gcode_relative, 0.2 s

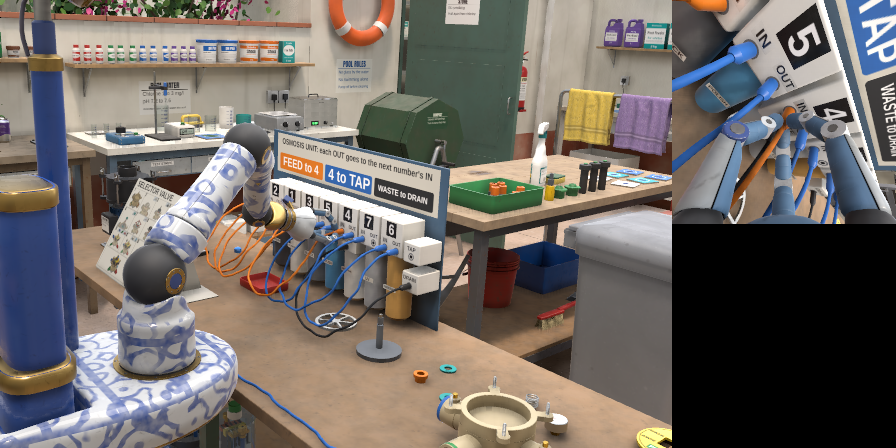R 705 298 208, 94 -1 -34, 16 -87 47, 6, tips 0 -10 147, 10 6 145, -11 5 147. Base. Camera -475 -1170 741, 61 75 -26, 78 -62 4

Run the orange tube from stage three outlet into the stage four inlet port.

G91 G1 X-6.2 Y0.7 Z4.5 A0.0 B0.0 C0.0 S14.6
M100 (thumb) 0.0 -16.5 6.1
M100 (index) 16.4 9.0 8.3
M100 (middle) -16.9 9.7 8.6
